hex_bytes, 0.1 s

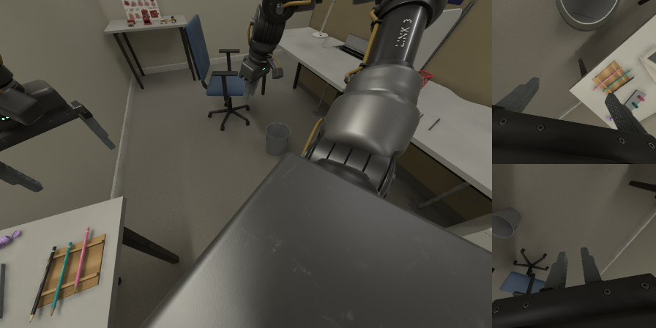R 10 311 577, -22 96 17, -61 0 -79, 24. L -313 228 188, -1 100 0, -61 0 -79, 110. Base. Head -52 52. Camera 550, 0 78 62, 100 1 0

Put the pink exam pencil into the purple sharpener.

7F68017FD800800800C8D8008067FD8008008000008FE804874800800
